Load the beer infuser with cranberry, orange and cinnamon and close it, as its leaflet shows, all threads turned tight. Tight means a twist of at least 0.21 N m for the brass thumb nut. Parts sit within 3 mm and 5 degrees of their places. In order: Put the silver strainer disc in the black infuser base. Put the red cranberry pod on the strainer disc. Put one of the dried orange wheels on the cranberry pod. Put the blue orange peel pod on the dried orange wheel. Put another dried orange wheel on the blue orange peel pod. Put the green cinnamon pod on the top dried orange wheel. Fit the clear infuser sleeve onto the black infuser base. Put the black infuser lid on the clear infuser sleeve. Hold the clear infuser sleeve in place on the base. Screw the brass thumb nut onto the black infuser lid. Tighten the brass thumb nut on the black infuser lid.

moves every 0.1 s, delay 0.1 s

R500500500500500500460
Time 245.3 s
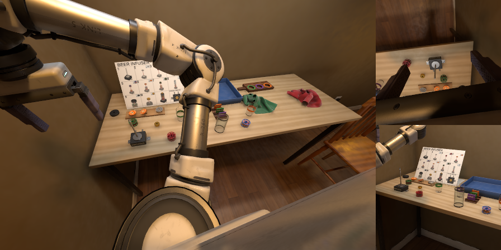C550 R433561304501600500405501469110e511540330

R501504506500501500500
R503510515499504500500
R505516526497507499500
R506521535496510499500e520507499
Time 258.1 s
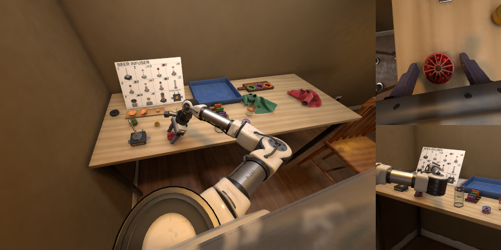C550 R478650357451586484469500595069e570595303

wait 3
R500500500500500500496
hold
hold
R500489500
R499477500
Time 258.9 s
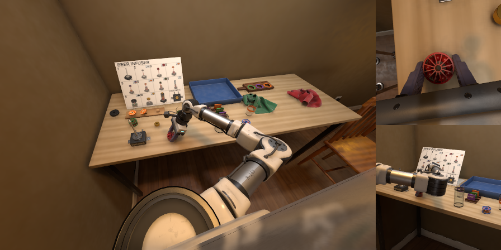C550 R478650357451586484469500595049e570594303

R492466500
R483459500
R475458499
R469460499
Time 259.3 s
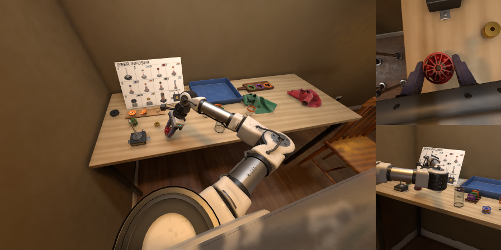C550 R474637357451586484469500595049e569588306

R465462500
R463463500
R462466500
R463468499
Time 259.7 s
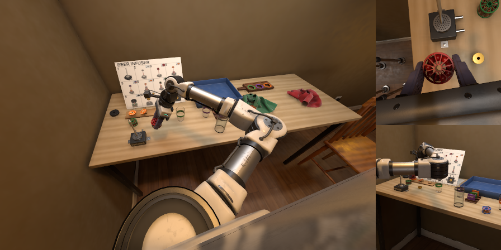C550 R459620357452586484469500595049e561579315

R467473499
R473478499
R480484500
R486489500
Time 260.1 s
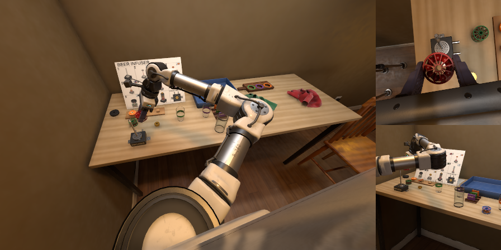C550 R445608356452586484469500595049e551571323

R493495500
hold
hold
R490500496
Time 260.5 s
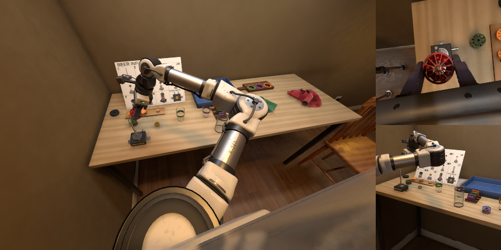C550 R441605357451586484469500595049e548569324

R479501493
R477502493
R482503494
R490504496
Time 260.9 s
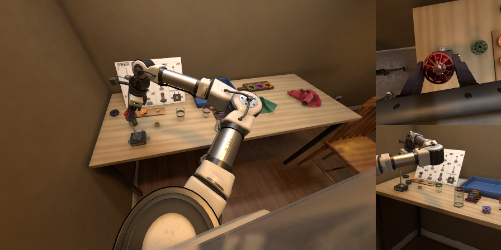C550 R435605354451586484469500595049e544569327

R496506499
R500508500
R501510500
R501518500
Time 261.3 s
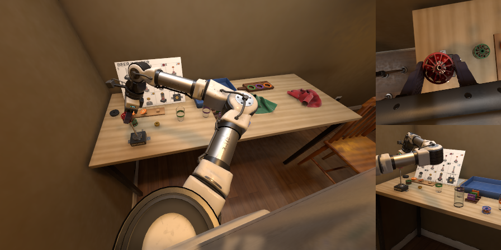C550 R432609353451586484469500595049e543570328

R500528500
R499540500
R500548500
R500546500
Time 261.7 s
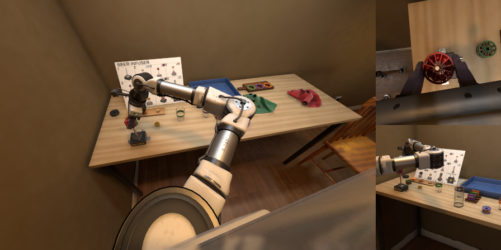C550 R432620353451586484469500595049e543575328

R500539500
R500529500
R501519500500500500517
R501509500
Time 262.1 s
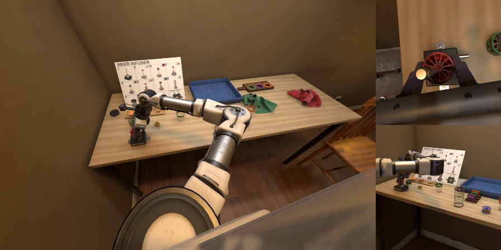C550 R432637353451586484469500595049e543584328

R500503501
hold
hold
hold
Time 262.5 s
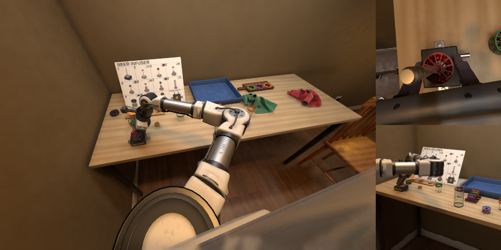C550 R432640353451586484469500595062e543585328

hold
hold
hold
R500489500
R500476500
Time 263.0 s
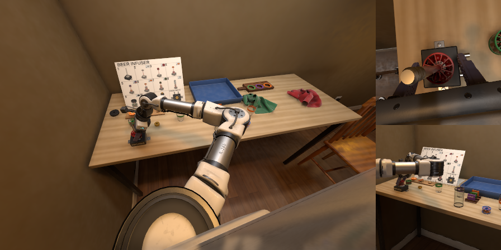C550 R432638353451586484469500595066e543584328

R500464499
R500456500
R500451500
R500449500499500500504
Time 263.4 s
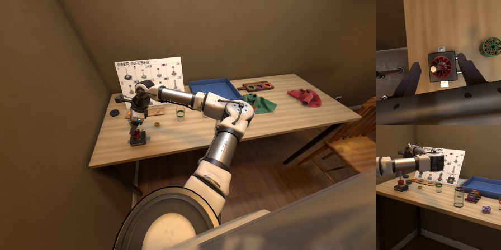C550 R432622353451586484469500595066e543578328

R499449503
R499455510500500499500
R497475526501500496500
R495498541502500494500
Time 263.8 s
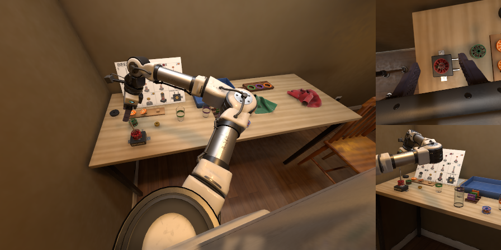C550 R431602359453587484469500595070e538566330

R495516546503500492500
R495525545503500491500
R495530544504500490500
R496533543504500489500
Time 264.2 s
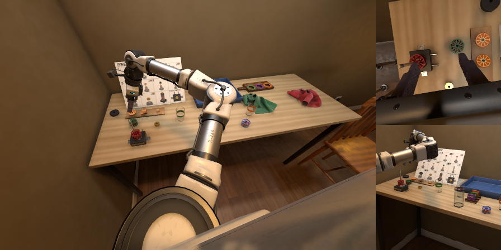C550 R429609376463592487469501595070e527566334

R497534542504500489500
R496534541504501490500
R496535540504501491500
R497535537504500492500
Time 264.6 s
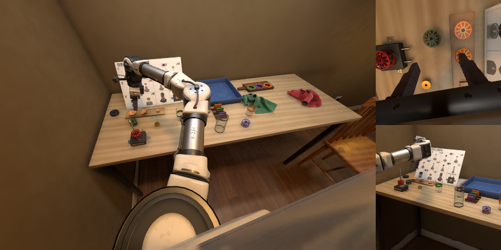C550 R427625396479597492469501595070e505570340

R498533531503500494500
R498528524502500496500
R499523515
R500517508
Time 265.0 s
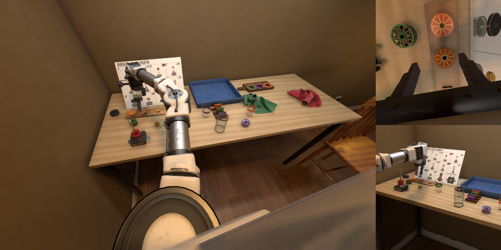C550 R426636407485599494469501595070e492576340

R500510503
hold
hold
hold
R500507501500503500500
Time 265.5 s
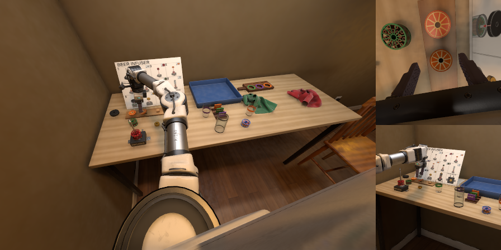C550 R426639408485599495469500595070e491577340

R501513502500506499500
R501517502500508499500
R500516502501508499500
R501514501501505499500
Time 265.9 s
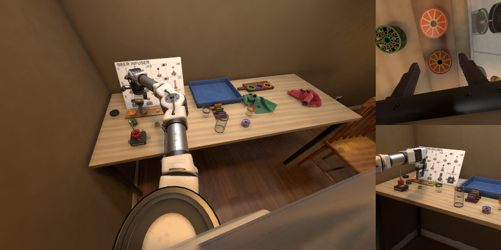C550 R426644408486599496477501597070e491579340

R501511501500503500475
R501507501
R500503500500500500500
hold
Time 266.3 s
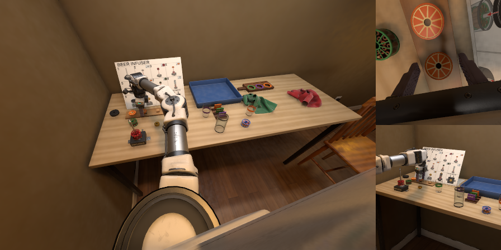C550 R427649409486599497482500598070e491582340

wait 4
R500500500500500500497
hold
hold
R500488500
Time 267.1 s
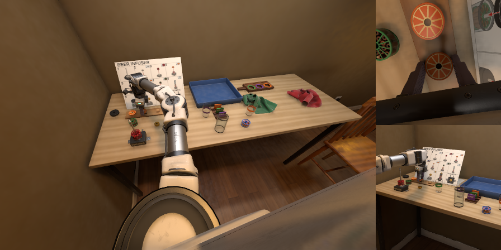C550 R427649409486599497482500598048e491582340

R500475498
R503463490500501502500
R506458480499501505500
R509458470499502507500
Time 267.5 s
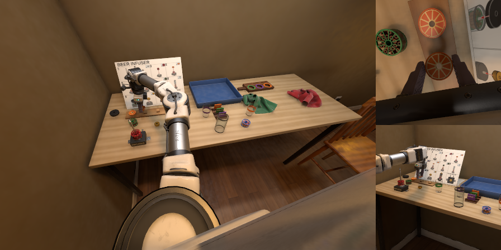C550 R427639407485599497482500598048e495576340

R510462462498503509500
R511467458498504511500e558485488
R512470456498504512500e556488485
R512472454497504513500
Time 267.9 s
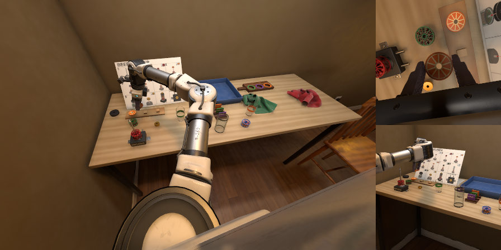C550 R432621389470595497488499599048e524567336

R512473453498504513500
R513476453498503511500
R513478453498502510500
R511482458499502508500
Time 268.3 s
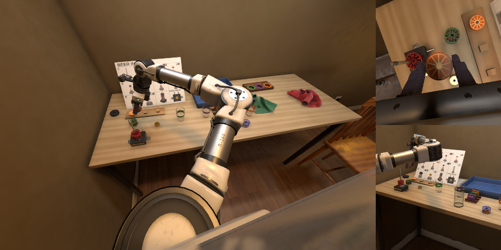C550 R437611372456590497493499600048e540566329

R509487464499501505500
R507496474
R504503485499500501500
R501503493
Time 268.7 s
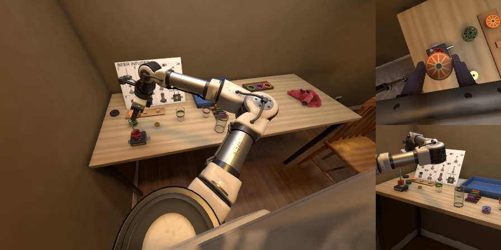C550 R441606355449586498495500600048e553566320

R500501498
hold
hold
R490501499
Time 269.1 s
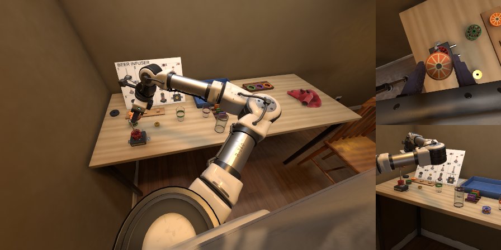C550 R441607354448586497495500600048e553566320

R481502499
R479502499
R483502499
R490504499
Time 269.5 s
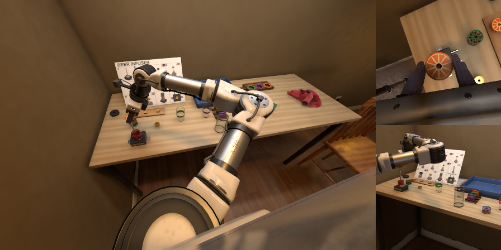C550 R434608354449586497495500600048e548565324

R496506500
R499507500
R500507500
R500512500
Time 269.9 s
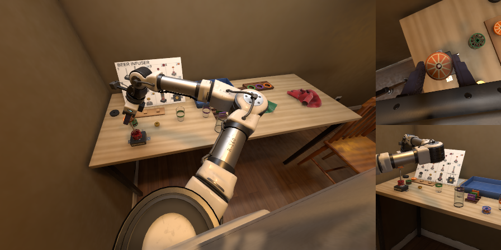C550 R432610354449586497495500600048e547566325

R500519500
R500528500
R500536501
R500537500
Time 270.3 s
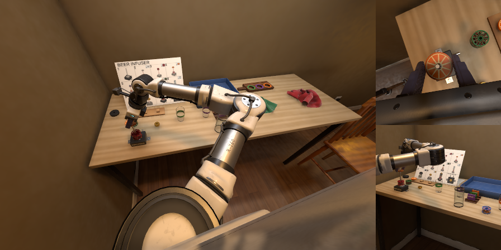C550 R432618354448586497495500600048e547570325

R500532500
R500524500
R500516500500500500517
R501508500
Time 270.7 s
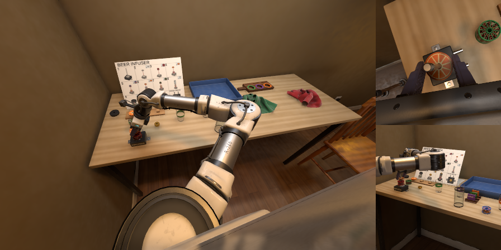C550 R432632354448586497495500600048e547576326

R500503500
hold
R500500500
hold
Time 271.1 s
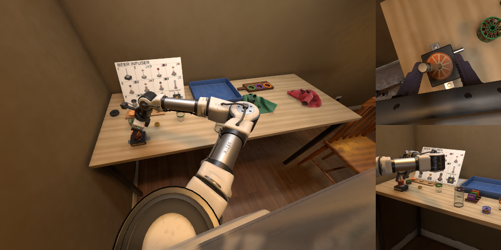C550 R432634354448586497495500600065e547578326

hold
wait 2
R500488500
R500475500
R500461500
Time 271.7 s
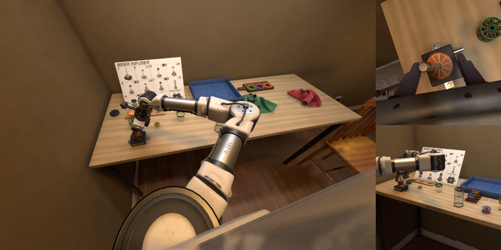C550 R432631354448585497495500600065e547575326

R502453500500500500509
R513454503500501500500
R526461505500503500500
R539473508500504500500
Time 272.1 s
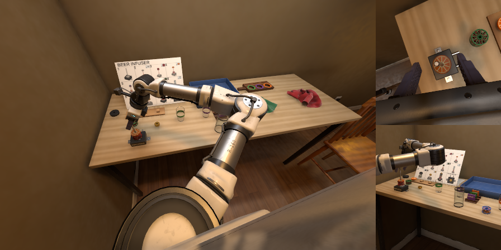C550 R435614354448586498495500600065e549568324

R548485510500505500500
R552494511500505500500
R553499511500506500500
R553502511500507500500
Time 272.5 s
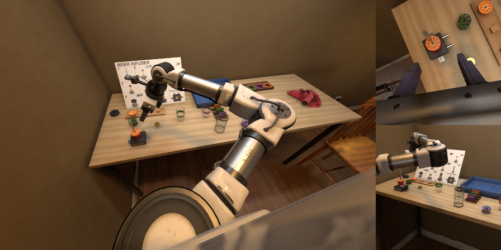C550 R457606359448586502504500600074e565568309

R553504511500507499500
R553505511500507499500
R553506511500508500500
R553507511500509500500
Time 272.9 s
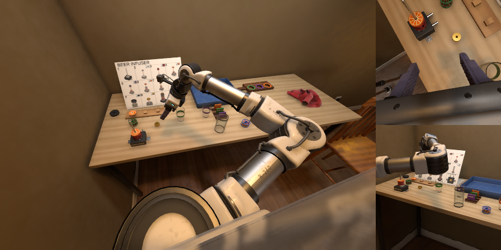C550 R481607364449586508515500599074e575572296

R553507511500509499500
R553506511499509499500
R553506511500509500500
R553507511500509500500
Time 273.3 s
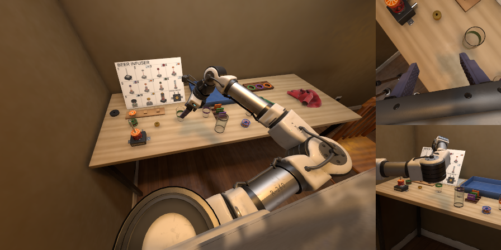C550 R504610369451586514528500596074e581575284

R553507511500509500500
R553506511500509500500e506500482
R553506511500509499500e504500487
R553506511500508499500e503502490
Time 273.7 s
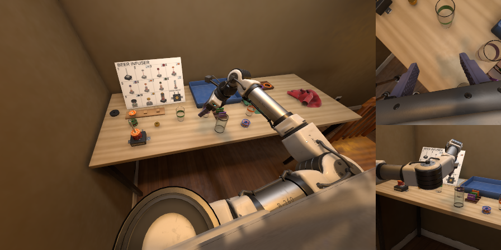C550 R524613373452585520540500592074e584576278

R553506511500508500500e503504492
R553506511500509500500
R553507511500509499500
R553509510500508499500
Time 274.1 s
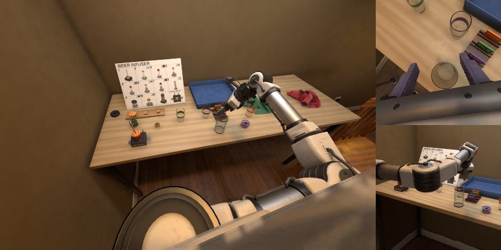C550 R548617378455585526551500586074e585580274

R552509511500507500500
R552512511500507500500
R551515510500507499500
R548520509500506499500
